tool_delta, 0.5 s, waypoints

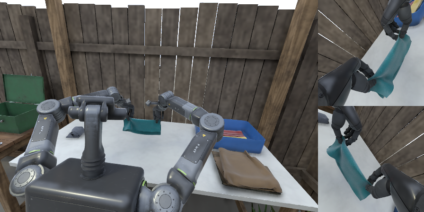R 0 433 878, 0 100 4, -36 -4 93, 2, tips 18 38 124, 21 56 127, 8 54 127, -13 47 122, -28 49 109. L -185 431 899, 0 100 4, -54 4 -84, 4, tips 17 -37 124, 20 -57 126, 5 -54 127, -13 -48 122, -27 -49 110. Base. Camera 641, 1 35 94, 100 -4 0

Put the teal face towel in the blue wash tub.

R456529482498498503498t503534482i498477489m497486492r500500500 L500444484503499504496t502473487i500517493m500511494r500501500l500500500 B500500500
